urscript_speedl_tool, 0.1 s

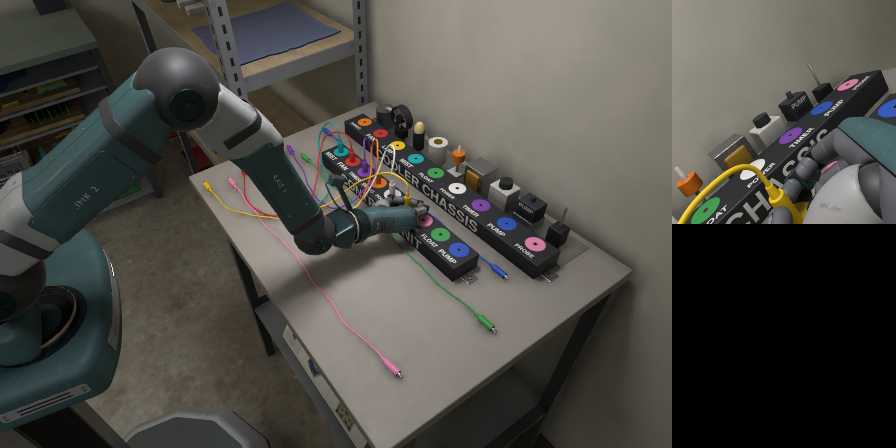R 101 639 728, 38 31 87, 91 2 -41, 0, tips 18 37 104, 19 57 108, 7 46 62. Base. Camera 1537, -5 69 72, 100 8 0

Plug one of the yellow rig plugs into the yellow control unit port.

speedl(in_tool([0.025, 0.001, -0.004, 0.00, 0.00, 0.00]), a=5)
rq_move(255)
set_thumb([0.002, -0.016, 0.011])
set_index([-0.005, 0.019, 0.027])
set_middle([0.000, 0.000, 0.000])
set_base([0.000, 0.000, 0.00])
